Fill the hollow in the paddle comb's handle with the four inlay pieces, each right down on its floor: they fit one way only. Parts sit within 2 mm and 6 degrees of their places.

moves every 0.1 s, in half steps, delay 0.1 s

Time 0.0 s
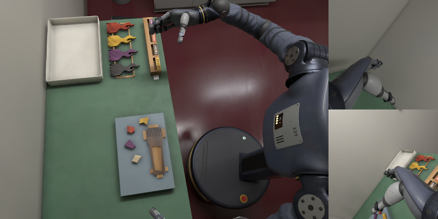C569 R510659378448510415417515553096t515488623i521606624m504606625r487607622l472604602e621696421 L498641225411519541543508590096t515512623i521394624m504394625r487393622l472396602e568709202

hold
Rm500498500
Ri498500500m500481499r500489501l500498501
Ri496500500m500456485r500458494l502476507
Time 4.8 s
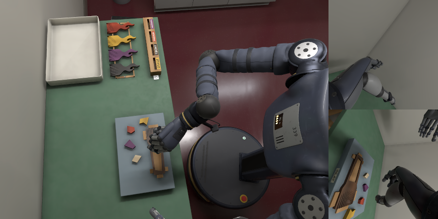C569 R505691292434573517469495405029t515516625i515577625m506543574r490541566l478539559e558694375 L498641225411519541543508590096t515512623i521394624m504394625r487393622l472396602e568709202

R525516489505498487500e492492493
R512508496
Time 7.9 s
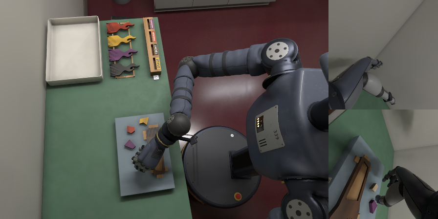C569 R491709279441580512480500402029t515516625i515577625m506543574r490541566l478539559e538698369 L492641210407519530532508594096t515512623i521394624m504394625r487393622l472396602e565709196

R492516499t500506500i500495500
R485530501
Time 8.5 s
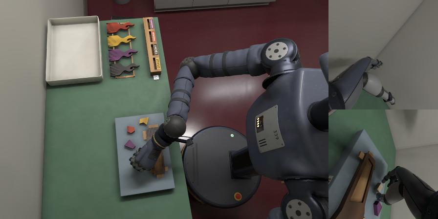C569 R489715279441580512480500402018t515524625i515570626m506543574r490541566l478539559e539700370 L492641210407519530532508594096t515512623i521394624m504394625r487393622l472396602e565709196

R500504500t500505500i500494500
Rt500505500i500494500
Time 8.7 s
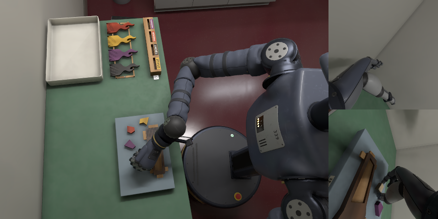C569 R489716279441580512480500402014t515527625i515567626m506543574r490541566l478539559e540700370 L492641210407519530532508594096t515512623i521394624m504394625r487393622l472396602e565709196

Rt500503500i500497500
Rt500507498i501493498m500500499r500500499
Rt501513496i502487496m500500497r500500497l501500498
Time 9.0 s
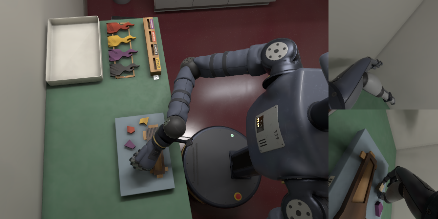C569 R489716279441580512480500402012t515528625i515566626m506543574r490541566l478539559e540700370 L492641210407519530532508594096t515512623i521394624m504394625r487393622l472396602e565709196

Rt502518494i503483494
R500496500m500500497r500500497l501500497
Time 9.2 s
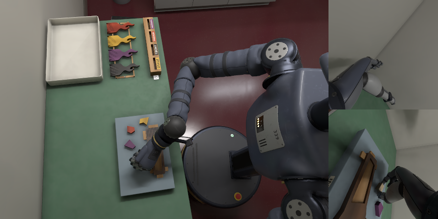C569 R489716279441580512480500402011t515529625i515565626m506543573r490541565l479539559e540700370 L492641210407519530532508594096t515512623i521394624m504394625r487393622l472396602e565709196

R502480501500494500500t501518494i502482494m500500497r500500497
R506462500500484500500m500500497l500500498
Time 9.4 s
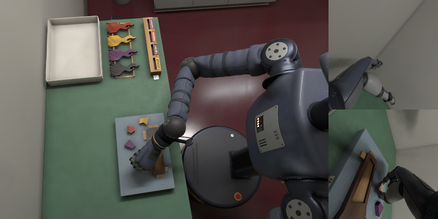C569 R489716279441580512480500402010t515529624i516565625m506544571r490541563l479540557e540700370 L492641210407519530532508594096t515512623i521394624m504394625r487393622l472396602e565709196

R514462503500464500500m500500497r500500497l500500498
R520472505500446500500
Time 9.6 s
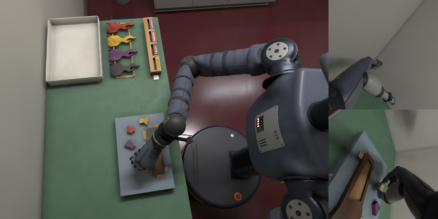C569 R489712279441580509485500401010t515529624i515564625m506544569r490540561l479540556e538698371 L492641210407519530532508594096t515512623i521394624m504394625r487393622l472396602e565709196

R521484507500438500500t502518495m500500497r500501497l500501498
R521492505500434500500
